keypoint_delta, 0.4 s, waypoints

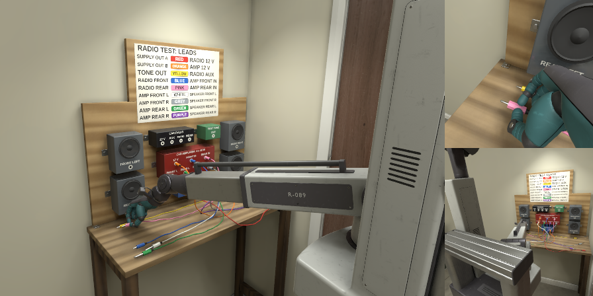R -325 536 960, -34 88 -32, -67 2 75, 0, tips 18 37 105, 19 56 103, 7 31 72, -8 28 66, -16 30 57. Base. Camera 1419, 1 24 97, 100 -2 0

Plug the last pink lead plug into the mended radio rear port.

R501497499503500497497500503t502514490i503487491m500501497r500500497l500501500 B500500500
